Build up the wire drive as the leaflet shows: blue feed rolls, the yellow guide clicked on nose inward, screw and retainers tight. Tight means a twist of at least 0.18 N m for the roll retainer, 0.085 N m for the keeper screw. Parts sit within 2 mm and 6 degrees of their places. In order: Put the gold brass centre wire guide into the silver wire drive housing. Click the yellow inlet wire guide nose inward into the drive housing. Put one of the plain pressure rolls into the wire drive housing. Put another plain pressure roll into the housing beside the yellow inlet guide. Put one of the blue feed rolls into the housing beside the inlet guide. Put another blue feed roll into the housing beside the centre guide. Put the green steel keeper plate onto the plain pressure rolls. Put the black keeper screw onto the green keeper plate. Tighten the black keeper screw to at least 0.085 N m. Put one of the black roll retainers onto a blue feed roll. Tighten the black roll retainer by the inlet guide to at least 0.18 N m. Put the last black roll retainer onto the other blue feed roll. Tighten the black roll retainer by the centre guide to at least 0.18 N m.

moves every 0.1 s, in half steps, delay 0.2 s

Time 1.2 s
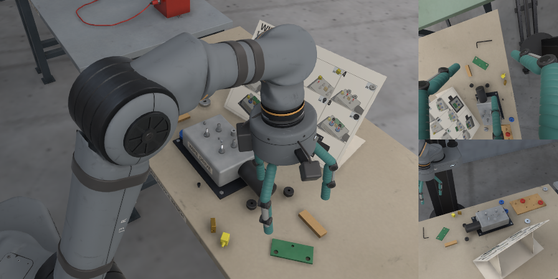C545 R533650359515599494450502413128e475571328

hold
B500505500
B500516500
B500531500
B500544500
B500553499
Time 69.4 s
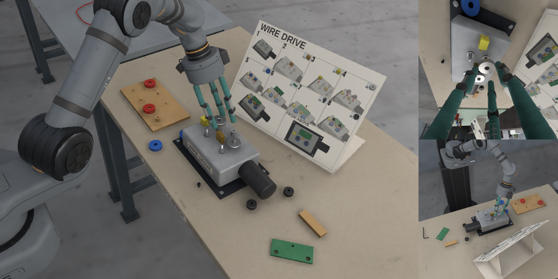C545 R510691462534593484496518598047e458595430

R500518500
R500522500
R500520500
R500512500
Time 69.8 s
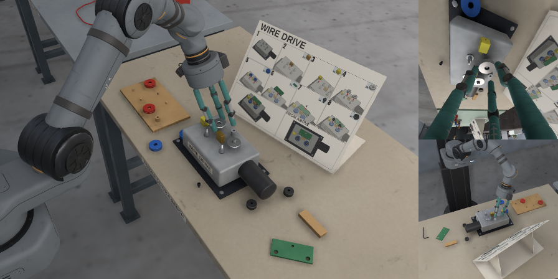C545 R510695462534593484496518598047e458596431

hold
hold
R498502500500500502515
R498502500500500502506
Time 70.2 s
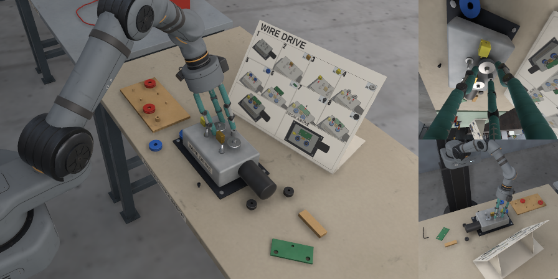C545 R510697462534593485495518598047e459597431

hold
hold
hold
hold
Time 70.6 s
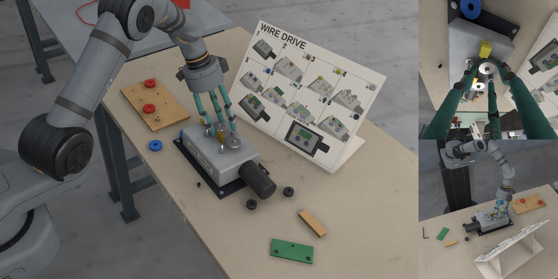C545 R510698462533593485495518598053e459597431

R500464500
R494432500500498498504
R468438500502486496500
R438468499502474494500
R422494499502466492500
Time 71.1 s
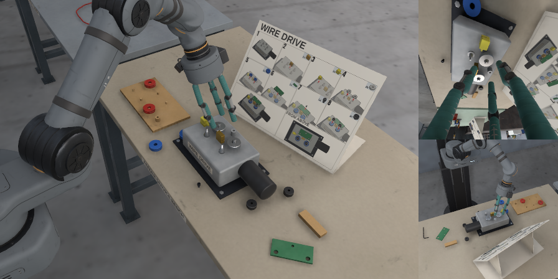C545 R507688463535593487491517598057e455591428

R414512499502466492500
R414522499500466492500
R414526499500466492500
R416528497500466490500
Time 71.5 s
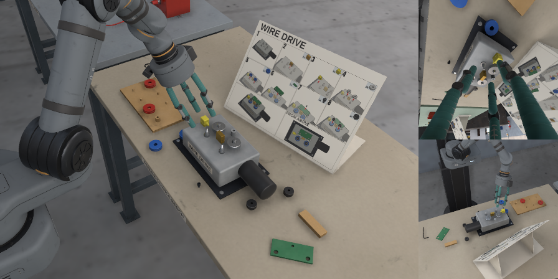C545 R491688462543590497470517594057e446583423

R416528497500466488500
R418526497498468488500
R418528499498468486500
R424530499498470486500
